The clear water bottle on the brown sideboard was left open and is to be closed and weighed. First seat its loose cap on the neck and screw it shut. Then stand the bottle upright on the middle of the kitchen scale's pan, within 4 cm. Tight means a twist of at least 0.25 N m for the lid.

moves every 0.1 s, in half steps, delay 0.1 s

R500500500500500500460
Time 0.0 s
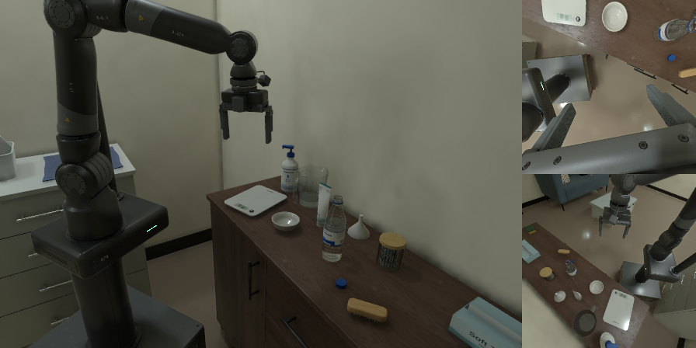C524 R490571465504600502594497465110e389496471

R509500495500494496460
R523502489497484488460
R539506479490468476500
R552506474485452462500
R561506469477440453460
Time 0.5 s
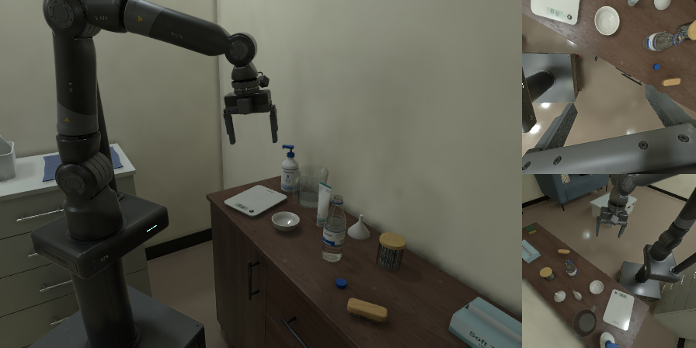C524 R496572462516599499597484482100e389496470

R564504467470436448460
R563502470463438450500
R558500473458442453500
R550500475462454460500
R541500478472470472500
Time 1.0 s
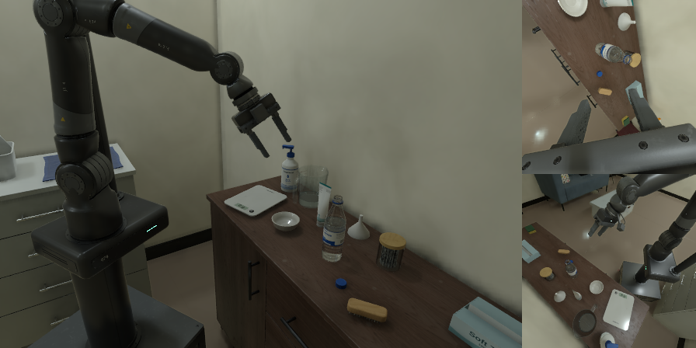C524 R512573454558581492576450542056e383496470

R526500485484484484500
R512500493
hold
hold
R503502501498498501500
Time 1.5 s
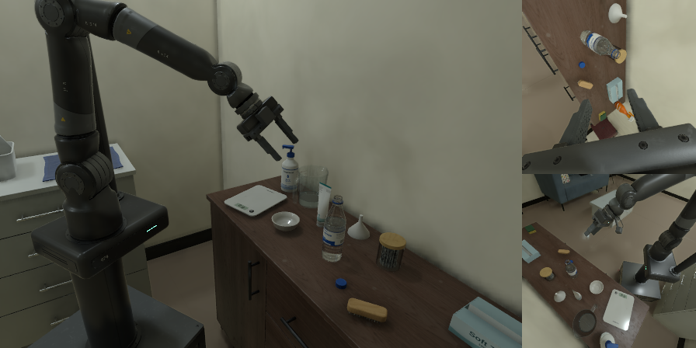C524 R517573451566574491566448555056e384496470

R515516494491492501500
R530536485483482503500
R547556473470466504500
R557566467456450505500
R562574464448442507500
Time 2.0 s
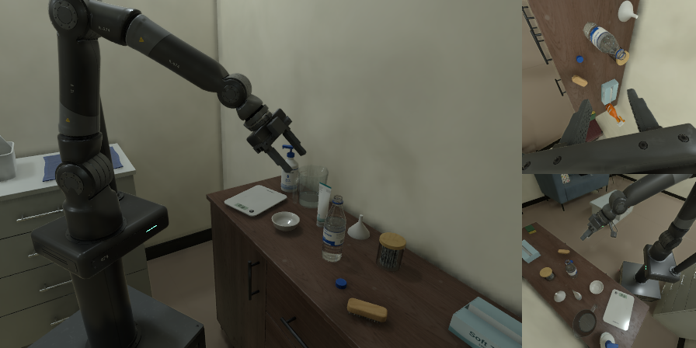C524 R524582447566574491555460573056e393497469

R564576463444438507500
R562578464445436509500
R560578465444436512500
R557582467448434521500
R552588470453432530500
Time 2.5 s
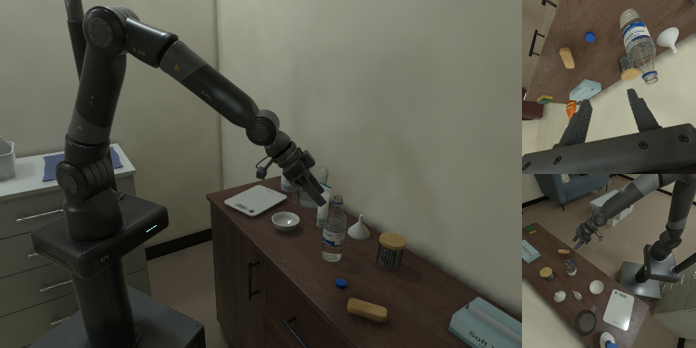C524 R540603438564576491504508600056e416505458

R546590468458430539500
R543592470463428543500
R538594473466426545500
R532598476472422544500
R527598482479420543500
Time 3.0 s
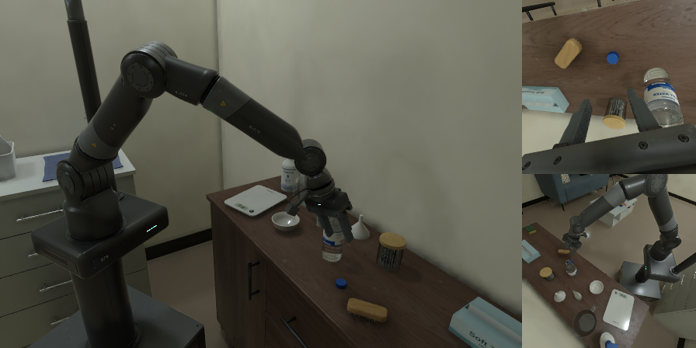C524 R552627430536593495436528572056e440524442

R520596483485420541500
R511586491490424538500
R503574494496434533500
R499558498499454522500
R497546499500474512500
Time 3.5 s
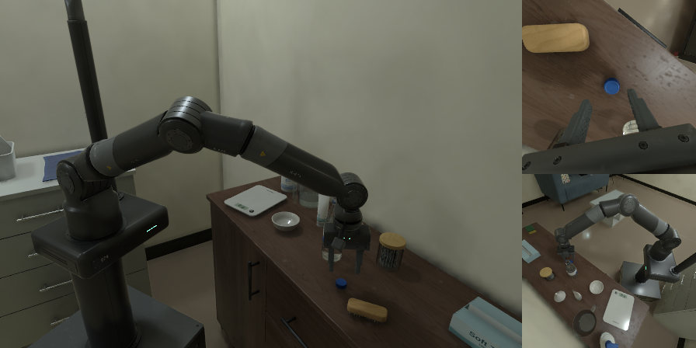C524 R555649427503600500401503514056e459552432

R498524501500490504500
hold
hold
hold
R499512498
R497524499
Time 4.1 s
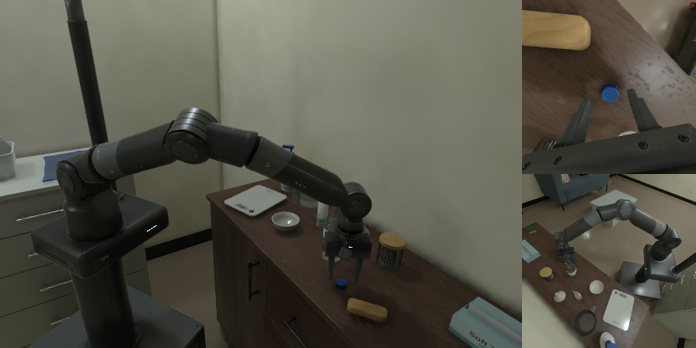C524 R555654427500600500400500507056e462558432

R496528500
R497520499
hold
hold
R500498500500500500460
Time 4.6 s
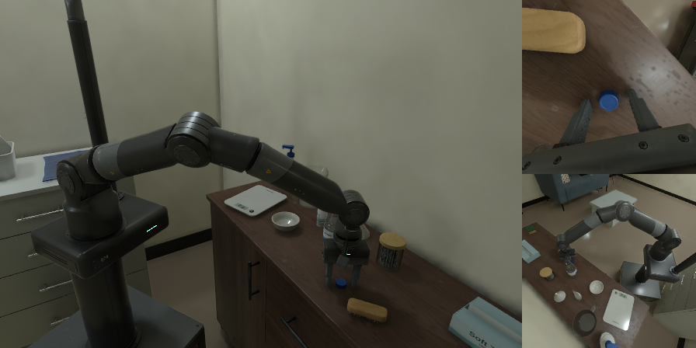C524 R554659426500600500400500507056e463560431

R500500500500500500460
R500500500500500500460
R500500500500500500460
R500498500500500500460
R500498500500500500464
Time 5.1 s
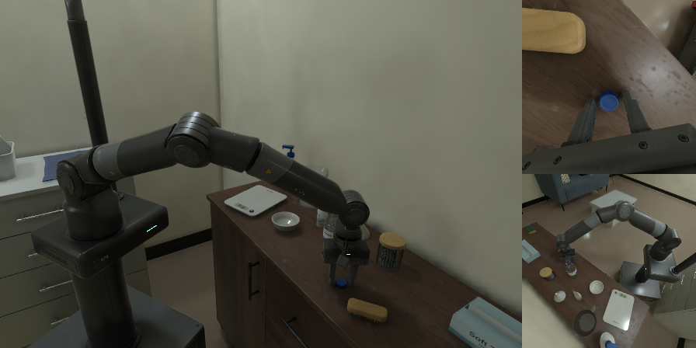C524 R554659426500600500400500507036e463560431

hold
R500500500
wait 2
R500474500
R500448500500498500500
R500420500500492500500
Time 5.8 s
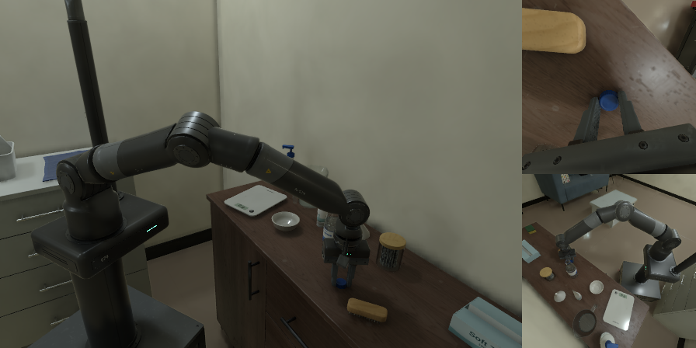C524 R554658426500600500400500507029e462559432

R500406500500486500500
R500394500500482500500
R500394500500480500500
R501394502500480500500
R500394504500480500500
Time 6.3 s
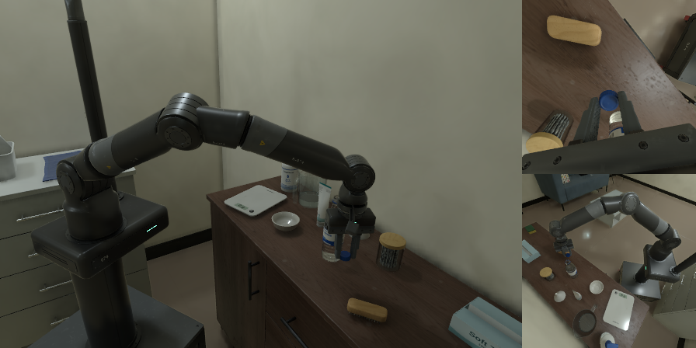C524 R554633426500600500400500494029e457549433

R499394514500478500500
R499400531500478500500
R499416554500478500500
R500436574500480500500
R499464589500480500500
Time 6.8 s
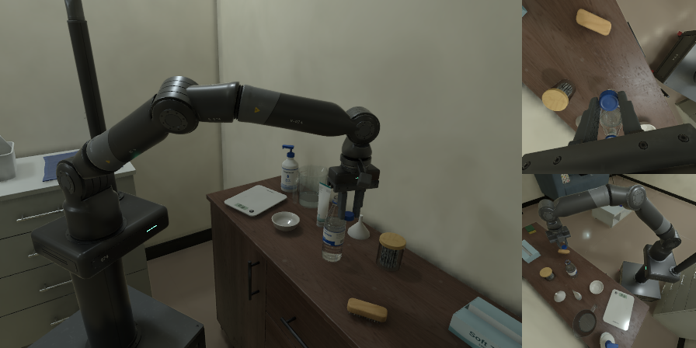C524 R554607433501600500403501475029e454541437

R497488590498480501500
R498502580500480500500
R500506567501484502500
R500512547501490502500
R500516528
